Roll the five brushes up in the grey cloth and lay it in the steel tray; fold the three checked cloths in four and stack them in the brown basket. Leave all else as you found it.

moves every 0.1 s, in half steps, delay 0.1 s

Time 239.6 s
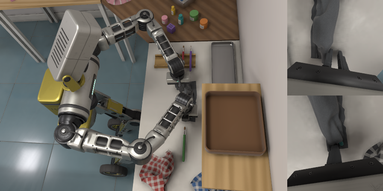C561 R504808369504600501599496490000e458742312 L499806412504600500400504508017e462739475

L514500499
L513500498
L513500498
L513500498
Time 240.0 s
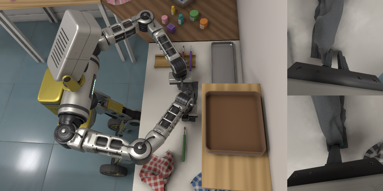C561 R504808369504600501599496490000e458742312 L501806412504600500400504508017e462739474

L514500499
L513502498
L513502498
L510500499
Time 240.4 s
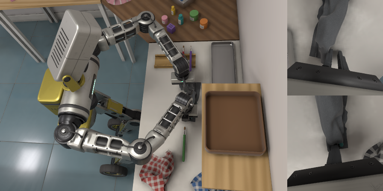C561 R504808369504600501599496490000e458742312 L504806412504600500400504508017e463739472

L507500500
L504500500
hold
hold
L500492500
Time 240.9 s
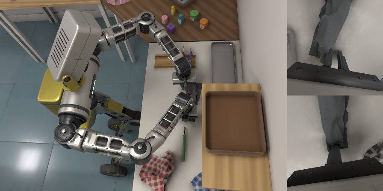C561 R504808369504600501599496490000e458742312 L505806412504600500400504508017e463739472

L501482503
L509472505
L520468509
L539472513
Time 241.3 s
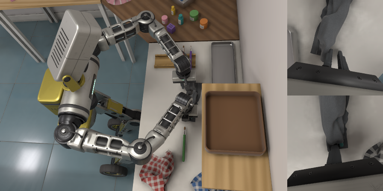C561 R504808369504600501599496490000e458742312 L506802413504600500400504508017e463738472

L552482514501502503509
L557496513501506503500e512494472
L555508513500506500500e512500472
L541512510501506498500e508504479
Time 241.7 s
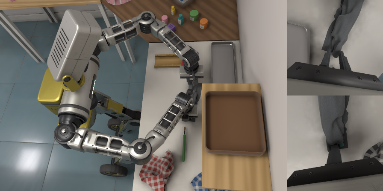C561 R504808369504600501599496490000e458742313 L517798416503600500401503510026e466736467

L526512503
L512506500500502500500
hold
hold
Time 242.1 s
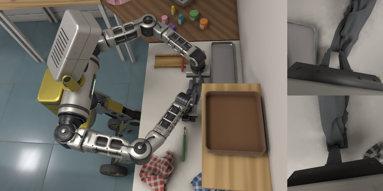C561 R504808369504600501599496490000e458742313 L522800417503600500401503513026e466737464

L502502501500496500500
L502502501500492500500
L501502498500484500500
L502500497500478500500
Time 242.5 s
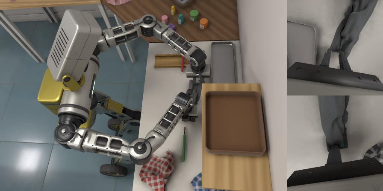C561 R504808369504600501599496490000e458742313 L522800417503600500401503510026e466737464

L504502498500472500500
L504502498500468500503
L502502497499466502500
L502502497499466502500
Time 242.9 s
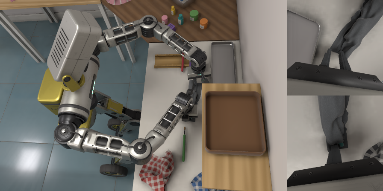C561 R504808369504600501599496490000e458742313 L522800416503600500401503490028e467737463

L502502497500466500500
L502502497500466500500
L502502497500466500500e504496493
L504502498500466500500
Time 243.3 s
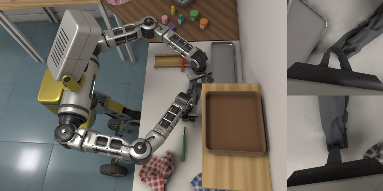C561 R504808369504600501599496490000e458742313 L523801415502600500407502464029e467738462

L504500498499466502500
L504500498499466502500
L502504497500466500500
L502502497500466500500
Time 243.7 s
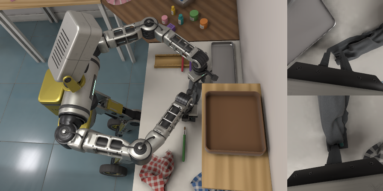C561 R504808369504600501599496490000e458743312 L523801415501600501419502441029e468738461

L502502497500466500500
L504502498500466500503
L504502498497466501500
L504502498497466501500e499498497
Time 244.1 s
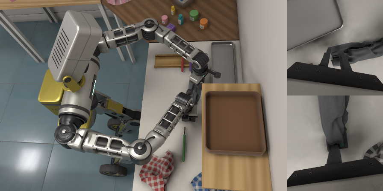C561 R504808369504600501599496490000e458743312 L524801414501600501440501420032e468739459

L501502498500466500500
R499506497 L502504497500468500500
R499506497 L502508497499472502500
L502508497499476502500
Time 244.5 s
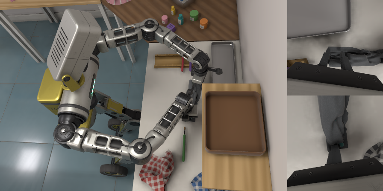C561 R504808369504600501599496490000e458742313 L524802414501600500459501409032e468738459

L502512497500482500500
L502518497500490500500
L501522498500496500500
L501520498
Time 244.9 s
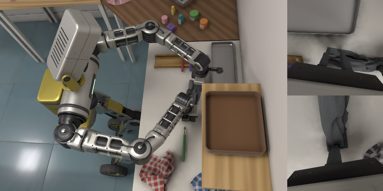C561 R504808369504600501599496490000e458742313 L525805413500600500472500404032e468741457

L500514500
L500510500
hold
hold
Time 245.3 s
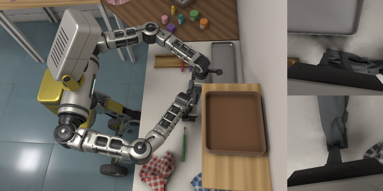C561 R504808369504600501599496490000e458742313 L525808413500600500473500404032e468742457

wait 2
L501504498
L500506500
L500508500
L502508501
